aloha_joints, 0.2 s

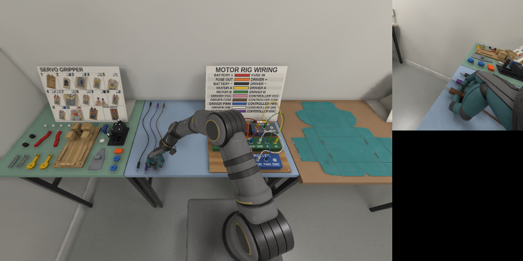R joints -18 56 19 88 -138 -50 100, 334 348 4, -52 1 -86, 2 100 0, 0, tips 15 32 89, 15 52 90, 5 37 57. Torso joints 556. Base. Head 0 52. Camera 15 160 701, 62 0 -79, 0 -100 0
[-0.306, 0.979, 0.340, 1.535, -2.416, -0.868, 1.747, 0.00, 0.015, 0.032, 0.089, 0.015, 0.052, 0.090, 0.005, 0.037, 0.057, 0.556, 0.000, 0.000, 0.000, -0.001, 0.907]

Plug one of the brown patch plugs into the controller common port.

[-0.307, 0.925, 0.337, 1.555, -2.413, -0.894, 1.773, 0.00, 0.015, 0.033, 0.089, 0.015, 0.050, 0.090, 0.005, 0.037, 0.055, 0.556, 0.000, 0.000, 0.000, -0.001, 0.907]
